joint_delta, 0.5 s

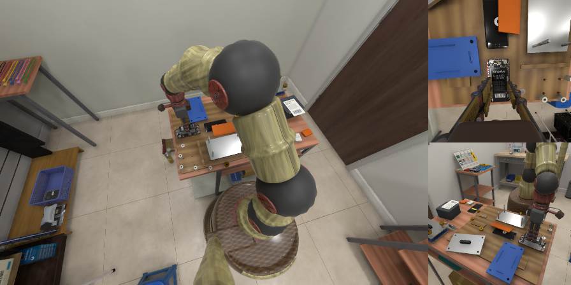R joints -25 12 24 95 -2 52 113, 528 226 79, -3 -4 -100, -100 -5 3, 36. Torso joints 108. Camera 41 182 760, 46 -10 -88, -21 -98 0

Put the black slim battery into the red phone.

R500504505501503488499495
